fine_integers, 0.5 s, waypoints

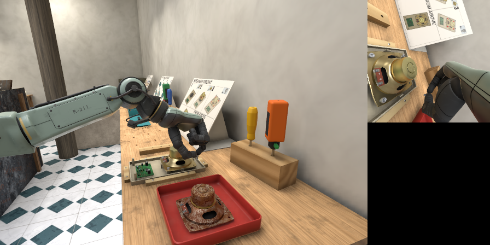R 563 217 64, 40 -32 -86, 75 66 10, 0, tips 22 45 129, 25 67 130, 8 54 76, -13 52 68. Base. Camera 514 -307 310, 1 97 -26, 100 -2 -4
56252,21669,6407,11077,23631,-1689,0,2247,4485,12852,2479,6665,13034,799,5421,7592,-1341,5205,6756,0,0,0

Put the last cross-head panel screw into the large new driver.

55570,25157,4761,6845,25199,-374,0,2339,5078,12556,2558,6232,12811,802,5382,7623,-1338,5120,6785,10,-1,1
